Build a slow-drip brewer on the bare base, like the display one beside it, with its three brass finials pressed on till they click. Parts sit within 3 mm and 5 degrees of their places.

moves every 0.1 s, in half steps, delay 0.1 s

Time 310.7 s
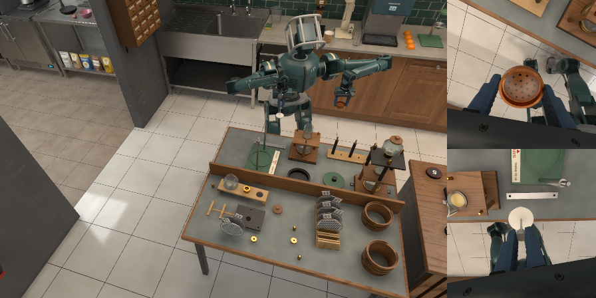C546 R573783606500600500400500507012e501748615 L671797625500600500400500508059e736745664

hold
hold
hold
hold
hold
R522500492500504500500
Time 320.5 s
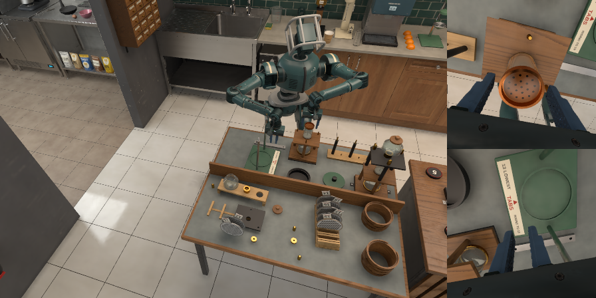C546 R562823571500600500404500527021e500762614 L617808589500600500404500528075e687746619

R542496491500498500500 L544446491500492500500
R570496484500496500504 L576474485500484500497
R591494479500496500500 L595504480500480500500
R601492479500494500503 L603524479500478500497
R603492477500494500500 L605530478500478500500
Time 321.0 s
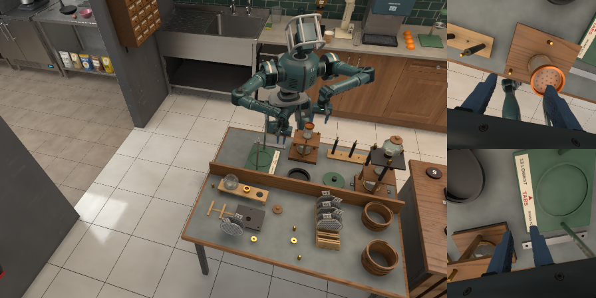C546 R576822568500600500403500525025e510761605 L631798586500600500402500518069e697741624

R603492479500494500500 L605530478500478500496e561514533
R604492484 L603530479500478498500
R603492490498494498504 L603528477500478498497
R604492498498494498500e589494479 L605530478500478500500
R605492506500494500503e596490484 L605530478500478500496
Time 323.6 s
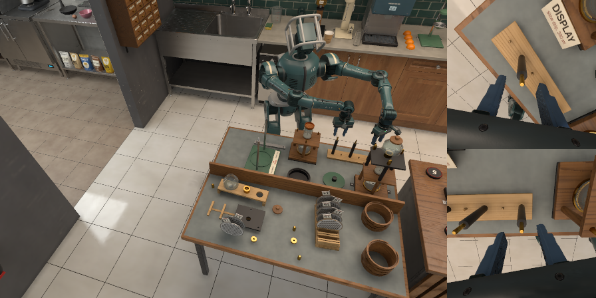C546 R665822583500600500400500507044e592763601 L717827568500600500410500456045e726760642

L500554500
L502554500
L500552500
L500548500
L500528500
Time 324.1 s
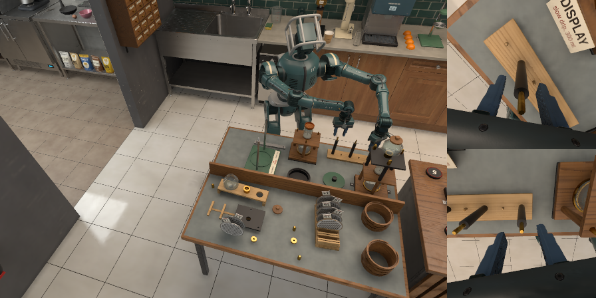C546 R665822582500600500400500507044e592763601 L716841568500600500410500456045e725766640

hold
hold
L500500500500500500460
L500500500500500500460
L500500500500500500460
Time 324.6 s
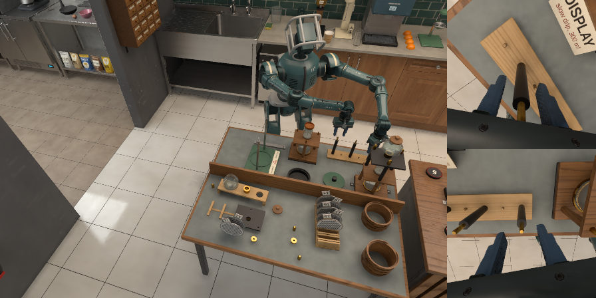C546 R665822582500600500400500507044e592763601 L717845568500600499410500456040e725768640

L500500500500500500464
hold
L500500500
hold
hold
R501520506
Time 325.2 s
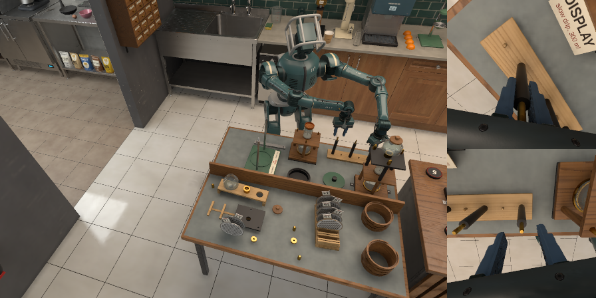C546 R665822582500600500400500507044e592763601 L716845568500600499410500456018e725768640

R502540511500498498500
R501550508
R500552502500500500500
R500554500
R500554500
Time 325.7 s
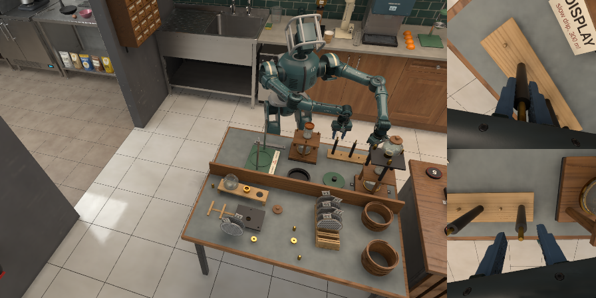C546 R665831584500600500400500506044e592768601 L716845568500600499410500456018e725768640

R500554500
R500548500
R500528500
hold
hold
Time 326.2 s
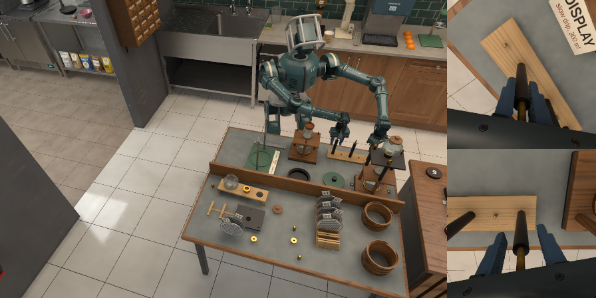C546 R665844584500600500400500506044e593776603 L717845568500600499410500456018e725768640

R500500500500500500460
R500500500500500500460
R500500500500500500460
R500500500500500500466
hold
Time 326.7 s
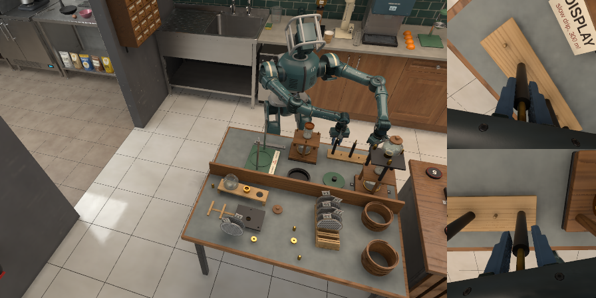C546 R665844584500600500400500506025e593776603 L716845568500600499410500456018e725768640

hold
hold
hold
R500472500e501478496
R500442500e495458493 L500496500
R495416503 L500472500
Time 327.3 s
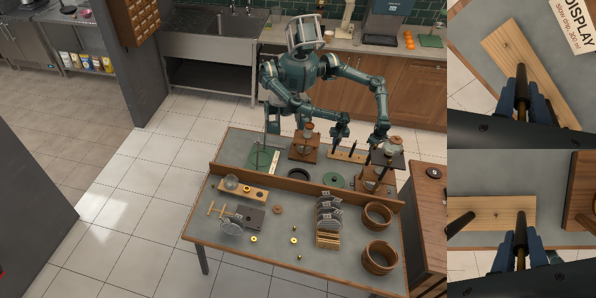C546 R665840584500600500400500507018e593771602 L717845568500600500410500456018e725768640

R491402507 L496444499
R481398515 L485422495500504500500
R468404523 L467416490500508500500
R454414533 L438432481500512500500e479462480
R440426540e436454481 L415454475500514500500
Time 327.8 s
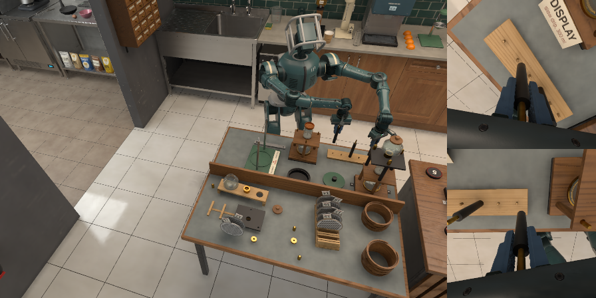C546 R661817587500600500400501506018e586760598 L713830567500600499409500458018e725761640

R429440546e426456483 L406464471502516500500
R424448550 L404466471502518500500
R420454549 L403466473500518500500
R417456546 L405466475498518500500
R414456542 L404466481500518500500
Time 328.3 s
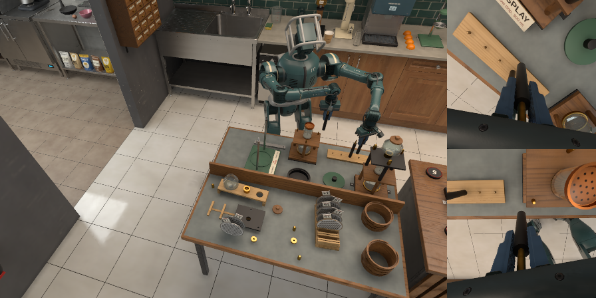C546 R642800599501600499400501506018e567749594 L688819559500600500404500473018e714756630

R411456535 L403466487500518502500
R410456529 L401464495500520502500
R409456523 L401464499500520500500
R406454516e411480519 L401464507500518500500
R405454512 L402466513500518500500
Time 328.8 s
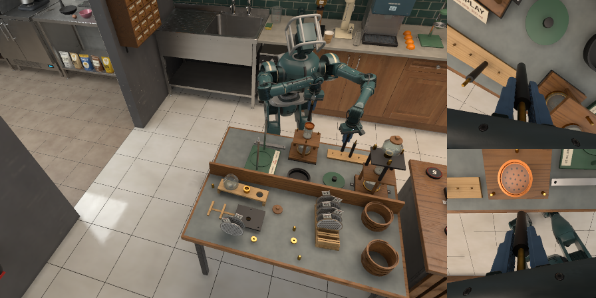C546 R618788608500600499400501506018e544744595 L662809557500600500400500491018e700752622

R406454506 L403464520500518502500
R405456500e408486539 L404466526500518502500e453474490
R404456493e406480551 L405466530500518500500
R404458491e411482558 L407466534500518500500
R414462491e423488556 L407466534502518500500
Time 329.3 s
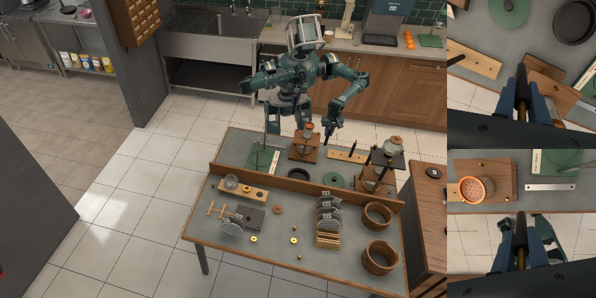C546 R592775609500600500400500506018e519740605 L635800563500600500400500508018e687745619

R426466491e439498546 L411470533502518500500
R444474492e457498537 L424490529500518500500
R462482495e472492530 L439512522500518502500
R482490497e487490518 L465528512500514502500
Re497496506 L489530502500508500500
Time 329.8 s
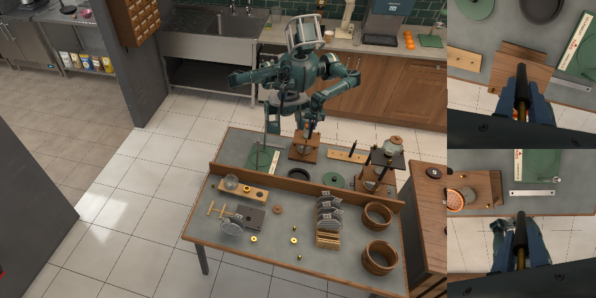C546 R573767607500600500400500506018e503738618 L612797572499600501403499526018e673744617

L500520500
hold
R500500502
hold
hold
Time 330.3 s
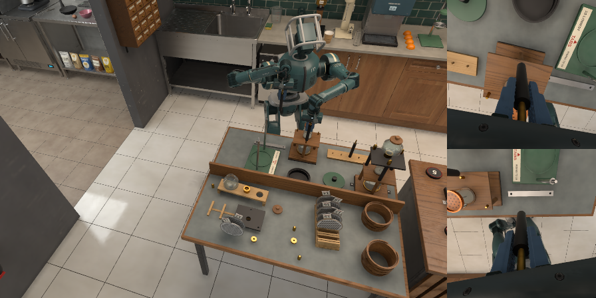C546 R573767607500600500400500506018e503738618 L612800572500600501404499528018e673745617

hold
L504506511
L506512521498500500500
L505508517
L503502507
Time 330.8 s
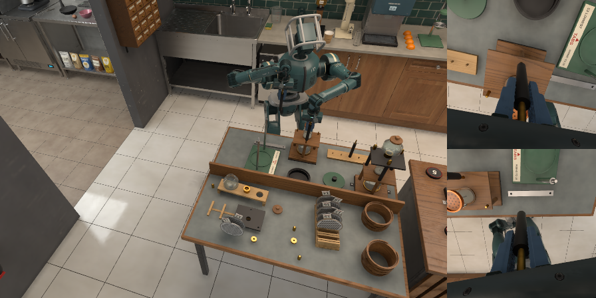C546 R573767607500600500400500506018e503738618 L613802575500600500404500528018e675745617

hold
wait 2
L498506502
L496512501
L498518500
L500524500
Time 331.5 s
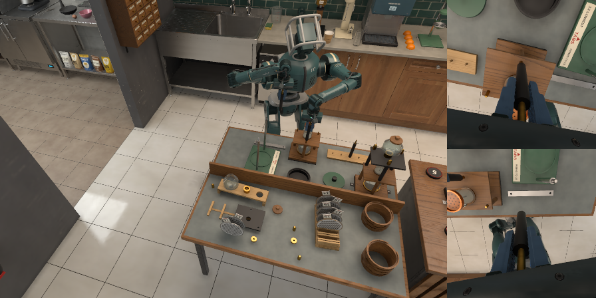C546 R573767607500600500400500506018e503738618 L612803575500600500404500528018e676745617

L500528500
L500528500
L500518500
hold
hold
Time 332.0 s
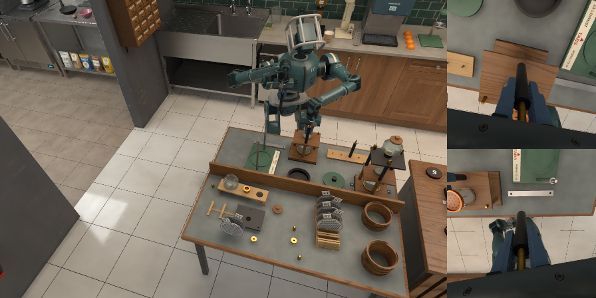C546 R573767607500600500400500506018e503738618 L612809575500600500404500528018e676748616

hold
L500504500500500500516
hold
hold
hold
hold
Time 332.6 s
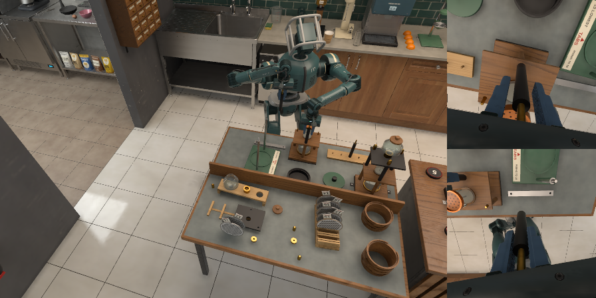C546 R573767607500600500400500506018e503738618 L612810575500600500404500528034e676749616

hold
L500484500
L500456500
R500500500 L500428500
L500408500
L502398500
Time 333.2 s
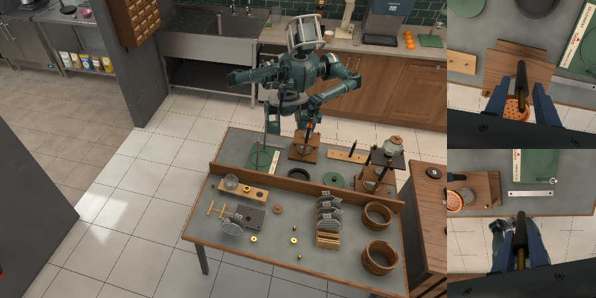C546 R573767607500600500400500506018e503738618 L612801575500600500404500528034e676745617

L504396501500498500500
R511510498500502500500 L526416501500492500500
R530530493500506500500 L559450500500486500500
R551552487500510500500 L583494500500484500503e570490516
R566566481500514500500 L591532500500484500500e580508516
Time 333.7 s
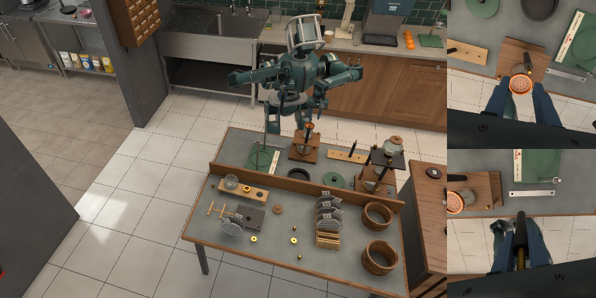C546 R576770606500600500400500509018e505738616 L618778575500600499403500523034e678735621

R571574480500514500500 L589554499500486500500e580520516
R572576480500514498500 L587560499502486500500
R570572482500514498500 L587558501500486500500
R564566483500514498500 L589560501500484500500
R553554487498510498500 L589558501500484500504
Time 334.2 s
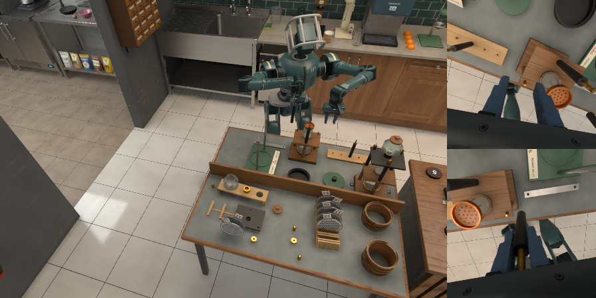C546 R594789601500600501402500521018e519740605 L643790575499600499400500509037e700740626

R536538490498508500500 L587558501502486498500
R521522494 L587558501502486498500
L587558499500486500500
L587558501500486500500e547526533
L587558501500486500500e541522532
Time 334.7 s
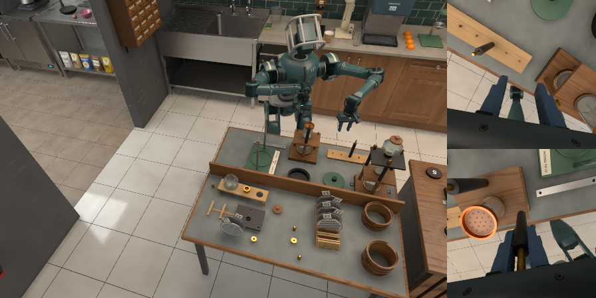C546 R603799599500600500404500527018e528743600 L667806575500600500400500495041e716749633

R500500500 L583554500500486498503
L575550499500488498500
L561540500500490500500
L545528500500492500500
L526516501
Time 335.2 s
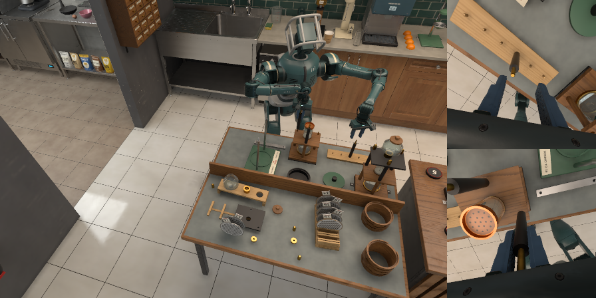C546 R603799599500600500404500527018e528743600 L688820575500600500401500483044e725755640

L510506500
hold
hold
L495520503
L493542505
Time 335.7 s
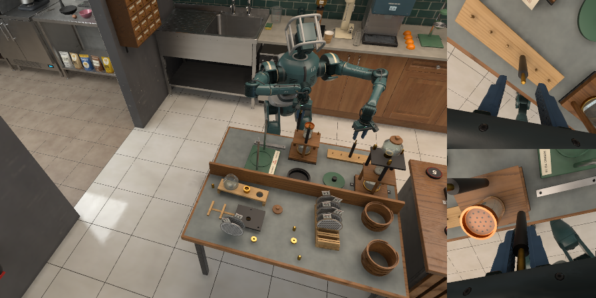C546 R603799599500600500404500527018e528743600 L691823575500600500402500481044e726756642

L495552503
L498552500
L500554500
L500554500
L500554500
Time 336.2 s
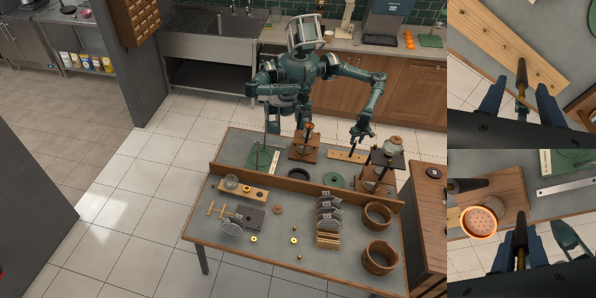C546 R603799599500600500404500527018e528743600 L691836576500600500402500481044e725762640

L500548500
L500528500
hold
L500500500
L500500500500498500460
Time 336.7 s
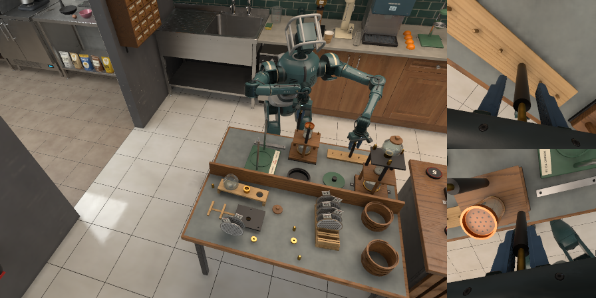C546 R603799599500600500404500527018e528743600 L690845576500600500402500481044e724767639

L500500500500498500460
L500500500500500500460
hold
hold
hold
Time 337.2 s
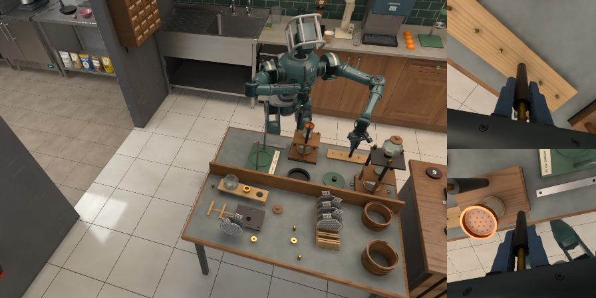C546 R603799599500600500404500527018e528743600 L691845575500600500402500481018e724767639

hold
hold
R503504509
R505508517
R505508519
R504506513
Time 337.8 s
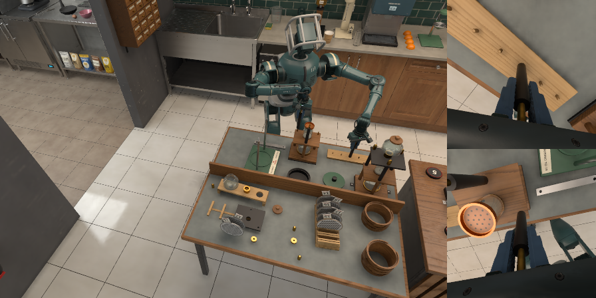C546 R604799601500600500404500527018e528743599 L691845575500600500402500481018e724767639

R503502507
hold
hold
R500500500
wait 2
R500506500500500502500
R498514500
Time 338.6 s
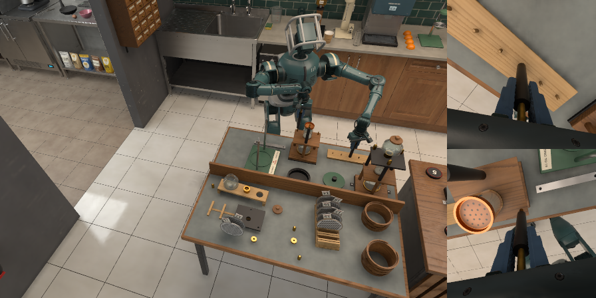C546 R604800603500600500404500527018e529743599 L691845575500600500402500481018e724767639

R498520500
R500524500
R500528500
R500528500
R500518500
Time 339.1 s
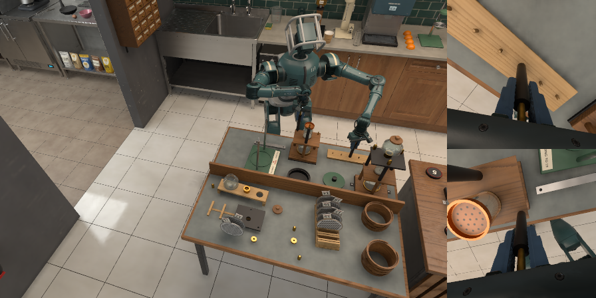C546 R604806603499600500404499527018e529746598 L691845575500600500402500481018e724767639

hold
hold
R500504500500500500516e500502500 L500472500e504480503
Re502494502 L498442502e505466507
L487418502500502500500
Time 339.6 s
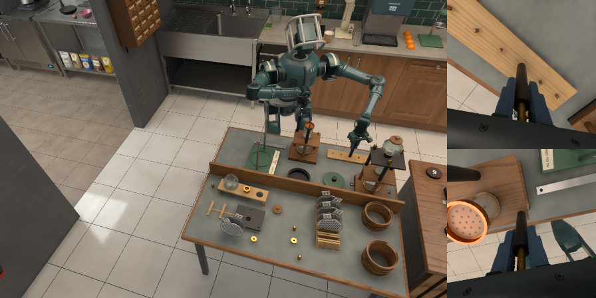C546 R604808603499600500404499527021e530747598 L690843576500600500402500481018e725765639

R500494500 L472410507500506500500
R500472500 L447418513500512500500
R500448500 L426434517500516500500
R500424500 L415442520500518500500
R500408500 L413444521502518500500
